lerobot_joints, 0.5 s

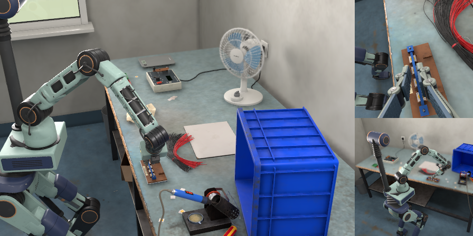R joints 19 47 -15 91 40 80 26, 472 -88 824, -13 64 -76, 98 19 0, 15. Torso joints 263. Base. Camera 529 -1643 1831, 3 88 -47, 100 -5 -3
{"j1.pos": 18.6, "j2.pos": 46.6, "j3.pos": -15.2, "j4.pos": 90.8, "j5.pos": 40.1, "j6.pos": 79.8, "j7.pos": 26.2, "grip.pos": 11, "t1.pos": 263.2, "forward.pos": 0.0, "left.pos": 0.0, "turn_left.pos": 0.0}

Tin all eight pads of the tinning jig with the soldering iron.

{"j1.pos": 23.2, "j2.pos": 40.6, "j3.pos": -19.0, "j4.pos": 89.0, "j5.pos": 44.1, "j6.pos": 83.4, "j7.pos": 36.3, "grip.pos": 40, "t1.pos": 263.2, "forward.pos": 0.1, "left.pos": 0.0, "turn_left.pos": 0.0}
